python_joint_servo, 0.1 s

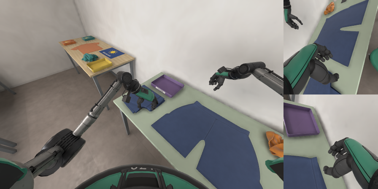R joints 45 65 -42 76 65 -55 11, 561 -479 1063, -1 0 -100, 100 -9 -1, 41, tips 15 19 124, 21 75 126, 4 75 125, -12 76 122, -28 78 109. L joints 32 13 -36 101 57 -91 -40, 398 -28 1045, -1 1 -100, 0 100 1, 52, tips 15 -13 124, 21 -80 125, 4 -81 125, -12 -81 122, -28 -83 109. Torso joints 419. Base. Head 0 46. Camera 83 0 1480, 69 0 -72, 0 -100 0
right.servo_j([0.790, 1.133, -0.729, 1.333, 1.142, -0.965, 0.187])
right.gripper.move(0.041)
right.move_thumb(0.015, 0.019, 0.124)
right.move_index(0.021, 0.075, 0.126)
right.move_middle(0.004, 0.075, 0.125)
right.move_ring(-0.012, 0.076, 0.122)
right.move_little(-0.028, 0.078, 0.109)
left.servo_j([0.554, 0.225, -0.624, 1.762, 1.002, -1.590, -0.701])
left.gripper.move(0.052)
left.move_thumb(0.015, -0.013, 0.124)
left.move_index(0.021, -0.080, 0.125)
left.move_middle(0.004, -0.081, 0.125)
left.move_ring(-0.012, -0.081, 0.122)
left.move_little(-0.028, -0.083, 0.109)
torso.move(0.419)
base.move(0.000, 0.000, 0.000)
head.move(-0.001, 0.799)

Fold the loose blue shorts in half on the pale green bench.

right.servo_j([0.789, 1.128, -0.728, 1.326, 1.146, -0.953, 0.174])
right.move_middle(0.004, 0.075, 0.126)
right.move_ring(-0.012, 0.075, 0.122)
right.move_little(-0.027, 0.078, 0.109)
left.servo_j([0.684, 0.182, -0.747, 1.627, 1.097, -1.539, -0.757])
left.move_index(0.021, -0.081, 0.125)
head.move(0.000, 0.799)
